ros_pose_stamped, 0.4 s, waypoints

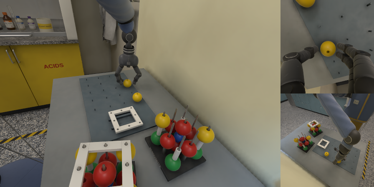R 840 102 51, 1 0 -100, -94 35 -1, 57, tips 0 -40 177, 15 39 178, -15 39 178. Base. Camera 628 -567 471, 34 74 -59, 93 -35 9
pose: {position: {x: 0.8395, y: 0.1019, z: 0.0514}, orientation: {x: -0.571, y: 0.821, z: -0.002, w: 0.002}}
gripper: {position: 0.0567}
thumb: {thumb_x: 0.0000, thumb_y: -0.0402, thumb_z: 0.1765}
index: {index_x: 0.0152, index_y: 0.0389, index_z: 0.1781}
middle: {middle_x: -0.0152, middle_y: 0.0389, middle_z: 0.1782}
base: {forward: 0.0000, left: 0.0000, turn_left: 0.000}

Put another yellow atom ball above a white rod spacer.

pose: {position: {x: 0.8391, y: 0.1006, z: 0.0459}, orientation: {x: -0.574, y: 0.819, z: 0.001, w: 0.001}}
gripper: {position: 0.0565}
thumb: {thumb_x: 0.0000, thumb_y: -0.0399, thumb_z: 0.1766}
index: {index_x: 0.0152, index_y: 0.0391, index_z: 0.1780}
middle: {middle_x: -0.0152, middle_y: 0.0392, middle_z: 0.1782}
base: {forward: 0.0000, left: -0.0001, turn_left: -0.001}
